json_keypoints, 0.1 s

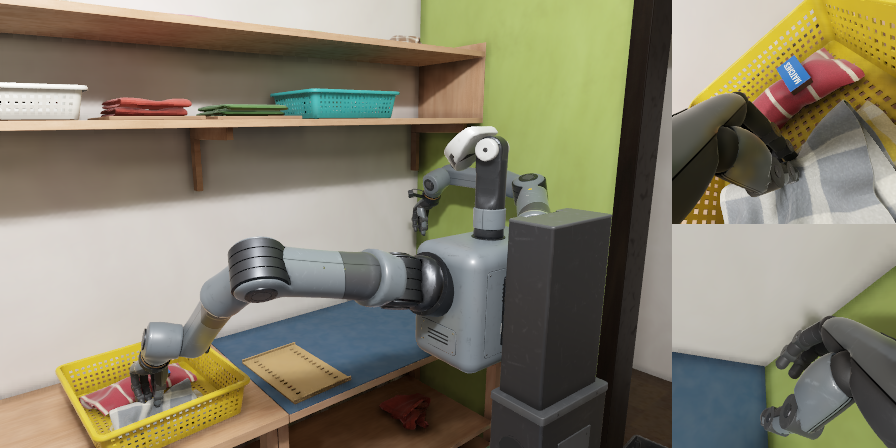R 701 -419 275, 0 0 -100, 91 -42 0, 45, tips 17 16 124, 26 78 124, 6 78 125, -15 78 121. L 487 608 46, 5 1 -100, -98 -17 -5, 0, tips 16 -37 124, 24 -52 125, 6 -51 126, -13 -47 121. Base. Camera -601 804 663, 82 -53 -20, -55 -84 -2
{"right": {"points": [701.3, -418.2, 395.0, 671.8, -405.0, 274.9, 731.0, -432.6, 275.1], "thumb": [16.8, 15.9, 123.9], "index": [26.3, 77.6, 124.4], "middle": [5.6, 77.8, 124.6], "ring": [-15.3, 77.7, 121.0]}, "left": {"points": [481.4, 607.0, 165.5, 477.2, 606.0, 45.1, 496.9, 609.4, 46.1], "thumb": [16.3, -36.6, 124.2], "index": [23.9, -52.3, 125.4], "middle": [5.6, -50.6, 126.3], "ring": [-12.6, -47.4, 120.7]}, "base": [0.0, 0.0, 0.000]}

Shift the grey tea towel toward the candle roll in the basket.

{"right": {"points": [701.2, -418.1, 395.0, 671.7, -404.9, 274.9, 730.9, -432.4, 275.1], "thumb": [16.9, 16.0, 123.9], "index": [26.9, 78.5, 124.6], "middle": [5.6, 78.0, 124.6], "ring": [-15.0, 77.9, 120.5]}, "left": {"points": [482.4, 606.9, 172.4, 475.9, 605.0, 52.1, 495.6, 608.4, 52.7], "thumb": [18.9, -56.7, 117.2], "index": [23.0, -40.5, 120.9], "middle": [5.6, -42.6, 122.1], "ring": [-12.2, -48.1, 120.5]}}
